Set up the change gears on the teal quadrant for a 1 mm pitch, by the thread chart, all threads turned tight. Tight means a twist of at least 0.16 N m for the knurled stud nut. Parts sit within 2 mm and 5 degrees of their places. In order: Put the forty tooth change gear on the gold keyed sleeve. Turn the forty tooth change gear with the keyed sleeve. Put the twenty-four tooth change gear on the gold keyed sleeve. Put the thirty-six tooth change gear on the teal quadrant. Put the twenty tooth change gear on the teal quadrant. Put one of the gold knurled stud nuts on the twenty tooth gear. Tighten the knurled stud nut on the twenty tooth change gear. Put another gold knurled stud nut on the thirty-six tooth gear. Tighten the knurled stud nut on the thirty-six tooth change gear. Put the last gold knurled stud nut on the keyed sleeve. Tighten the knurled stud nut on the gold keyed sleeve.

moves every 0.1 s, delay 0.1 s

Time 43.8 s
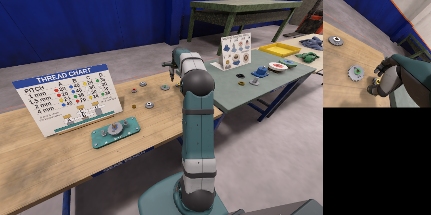C544 R523612445500600499499501600040t515519624i521574625m504574625e529556330

R530526532501504500500
R521534523501503500500
R512536513
R506528505
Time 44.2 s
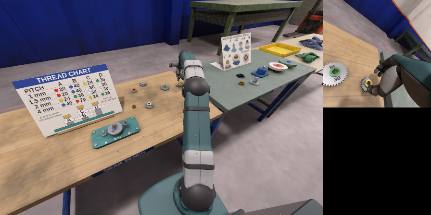C544 R534624457500600499505501600040t515519624i521574625m504574625e532568340

R503518501
R501508500
R500502500500500500500
hold
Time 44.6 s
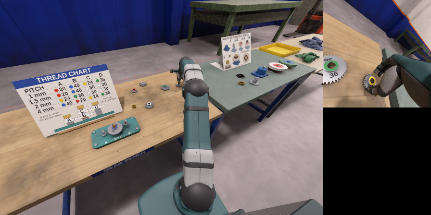C544 R535631458500600500505500600040t515519624i521574625m504574625e532569341

R500500500
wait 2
R502504501t500504500i500496500m500496500
R503508501500501500500i500497500m500499500
R503510501i500497500m500497500
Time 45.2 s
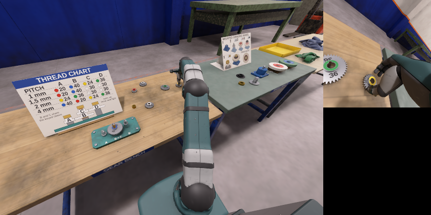C544 R535631458500600500505500600038t515520624i521573625m504573625e532569342

R501509500t500503500i500498500m500499500
R500506500t501509499i500494499m500496500
Rt500503500i500496500m500496500
R500502500t500498500i500496500m500496500
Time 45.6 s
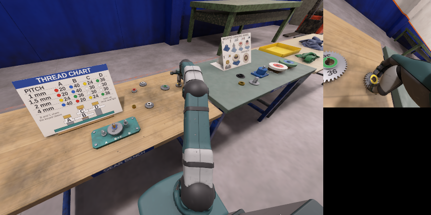C544 R536635459500600500506500600027t516526624i521568625m504569625e533570342

Ri500497500m500501500
Ri500496500
Ri500496500
Rt500502500i500499500m500499500
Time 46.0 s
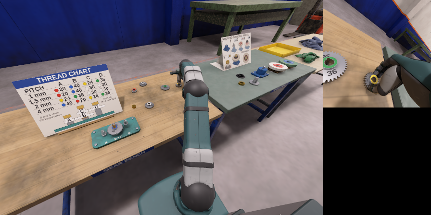C544 R536635459500600500506500600028t515524624i521564625m504569625e533570342

Rt501510498i500495498m500496499
Rt501517496i500491497m500494499
Rt501518495i500489496m500495498
Rt501517496i499488497m501496499
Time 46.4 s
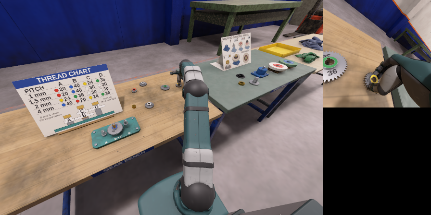C544 R536635459500600500506500600021t515527623i521564625m504564624e533570342

Rm501497499
Rt503517495i499487496
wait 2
R500492500
R500481499
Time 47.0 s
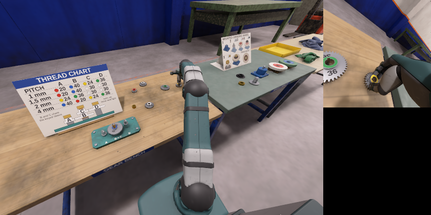C544 R536634458500600500506500600021t515528624i521564625m505563624e533570342

R499466498
R496455495
R488454486500498500500
R479460476500497500500
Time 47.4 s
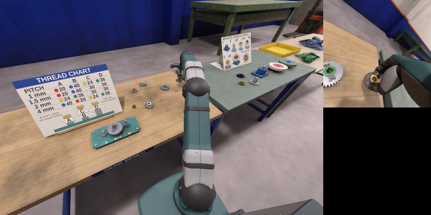C544 R533617455500600500505500600020t515528624i521564625m505563624e531564338

R471473466500496500500
R467486461500494500500t504516496
R464494459500494500500
R463498458499494500500
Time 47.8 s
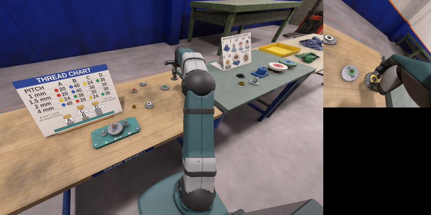C544 R520609440500600501497499600021t516528624i521564625m505563624e527549322

R463499458499493500500
R462499458499493500500
R462499458499492500500
R462499458499492500500
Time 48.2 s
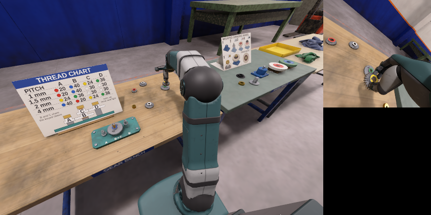C544 R504609421500600501486499599021t516528624i521564625m505563624e524540306

R462498458499492500500
R461498458499491500500
R461499458499491500500
R461499458499490500500
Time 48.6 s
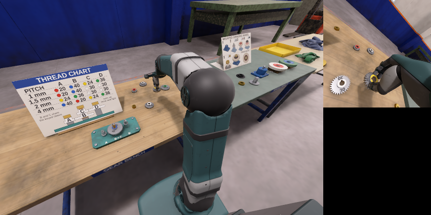C544 R488609403500600500473500596021t517528624i521564625m505563624e523535293

R461498458499490500500
R460498458499490501500
R460499458499489501500
R460499457500488500500
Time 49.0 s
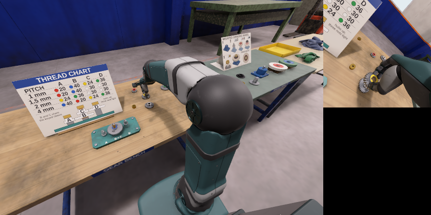C544 R472608385500600500458500591021t517528624i521564625m505563624e523533282

R460498457500488500500t501517495
R460498457499488500500
R460499457499487500500
R459499457499487500500
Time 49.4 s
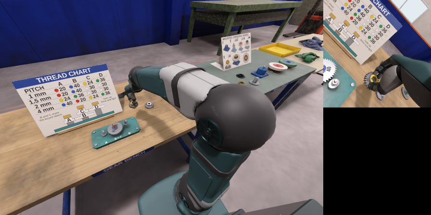C544 R457608366501600500442500581021t516528624i521564625m505563624e526532275

R459498456499487501500
R461499457500487501500
R466501462500488501500
R472505470499491500500
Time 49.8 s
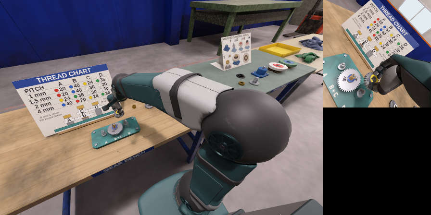C544 R442608350500600501427500569021t516528624i521564625m505563624e527532273

R481510481499495500500
R490512491
R496508496
R498502498
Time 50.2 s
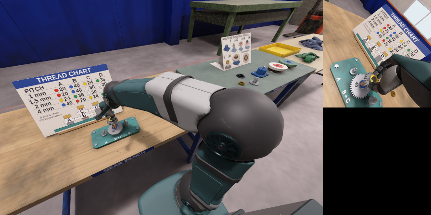C544 R437613345500600500424500565021t516528624i521564625m505563624e525532274

R499499499500500500500
hold
hold
R499505499
R499511498500499500500
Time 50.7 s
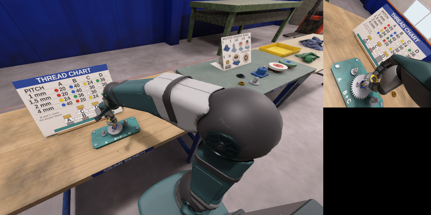C544 R437613344500600500424500565021t516528624i521564625m505563624e525532274

R500512499
R501511499
R500509500
R500507500
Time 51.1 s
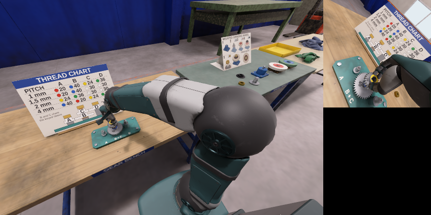C544 R437618344500600500424500564020t516528624i521564625m505563624e523532275

hold
R500501500
hold
hold
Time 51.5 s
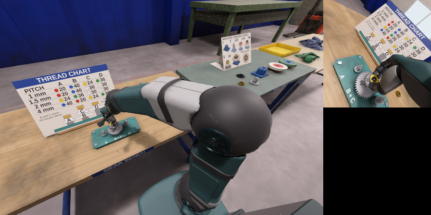C544 R437620344500600500424500564020t515528624i521564625m505563624e523532276

R500504500
R500509500
R500510500
R500507500
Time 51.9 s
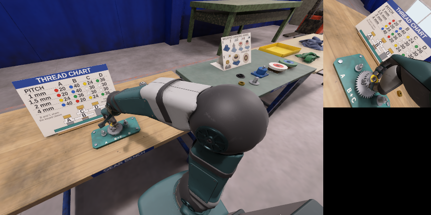C544 R437623344500600500424500565021t515528624i521564625m505563624e522533276

R500503500
Rt504517495m499497499
hold
hold
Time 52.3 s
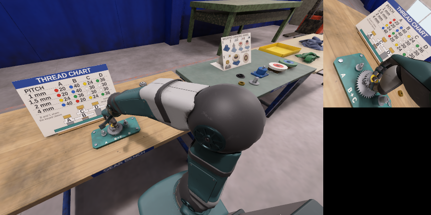C544 R437623344500600500424500565020t515528624i521564625m504563624e522533277

R500500500500500500500t502510498i500492498m500499500
R500499500t500502500i500499500m501500500
Rt500498500i500502500m501502500
R500499500t500497500i500504500m500504500
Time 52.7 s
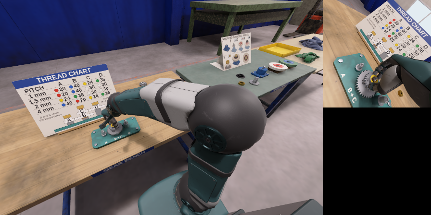C544 R437623344500600500424500565023t515526624i521565625m504564624e522533276

Rt500493500i500508500m500509501
Rt500493500i500508500m500508501
Rt500496500m500506501
hold
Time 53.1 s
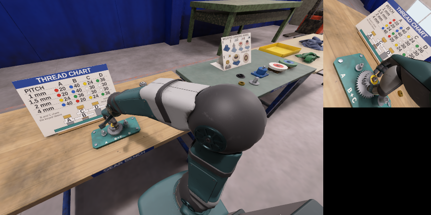C544 R437623344500600500424500565039t515519624i521574625m504572625e522533276

R500498500
R500491500m500501500
R501482502500501500500
R507477511500503500500
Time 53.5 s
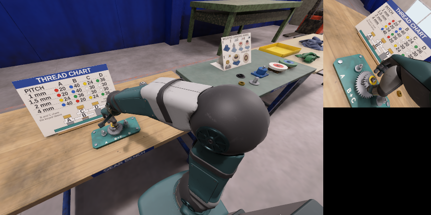C544 R437619344500600500424500565040t515519624i521574625m504574625e524532275

R514477521500506500500
R521485533500509500500
R527494542500512500500
R530500546500512500500
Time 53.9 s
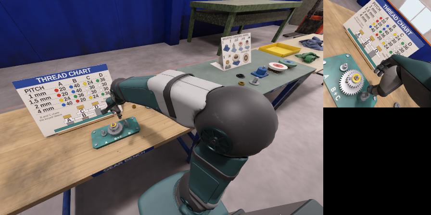C544 R445612357500600500433500574040t515519624i521574625m504574625e524532276

R532500548500512500500
R533500548500512500500
R533500548501512500500
R533501548501511500500
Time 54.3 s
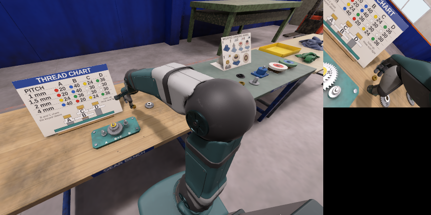C544 R458612377499600499448500585040t515519624i521574625m504574625e521533283

R533501548501510499500
R533501548501510499500
R533500548501510500500
R533500548501510500500
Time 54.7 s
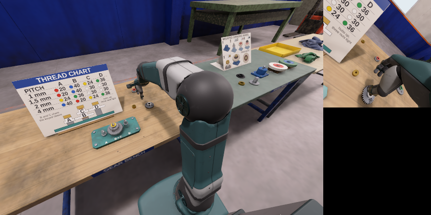C544 R471612397500600499462500592040t515519624i521574625m504574625e519536294

R533501547501509500500
R533501547500508500500
R533500547500508500500
R533501547501507500500
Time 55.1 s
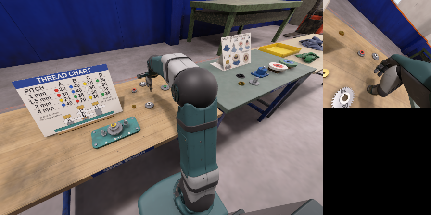C544 R484612417500600499474501597040t515519624i521574625m504574625e518541307

R532501547501507500500
R532501547501507500500
R531504546501506500500
R529513543501505500500
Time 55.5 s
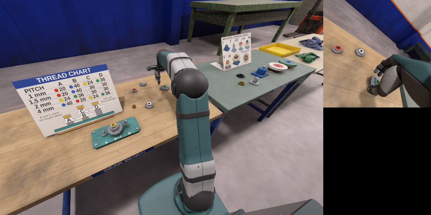C544 R497613437500600499484501599040t515519624i521574625m504574625e520550323

R526524538501505500500
R519533527
R511536515501502500500
R505528506
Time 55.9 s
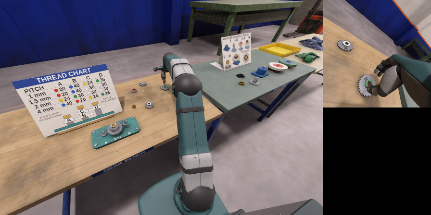C544 R505625449500600499490501599040t515519624i521574625m504574625e522560334

R502519502
R501510500
hold
hold
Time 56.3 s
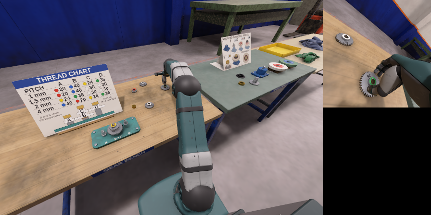C544 R506631450500600500490500599040t515519624i521574625m504574625e522561335

hold
hold
R503504501t500503500i500498500
R506508502500501500500t501511498i499493499m500497499
R505511502t500504500i500498500m500499500
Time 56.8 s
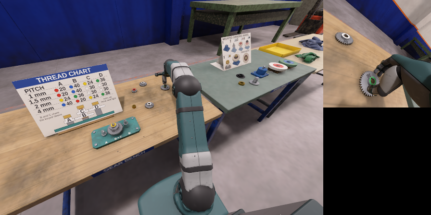C544 R507632450500600500490500600037t515521624i521573625m504574625e522561335

R501510501t500510499i500494499m500496500
R500506500t499501501i500497501
R500503500t500496501m500496501
Ri500499500m500496500
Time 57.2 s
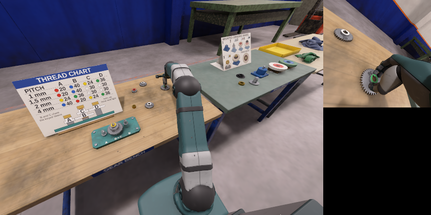C544 R508635451500600500491500600027t515526624i521567626m504569625e522562336

Rt501508498i500496498m500499499
Rt501518495i500490497m500497498
Rt502526492i499486496m500495498
Rt502523493i499486496
Rt503522493i499483495m500495499
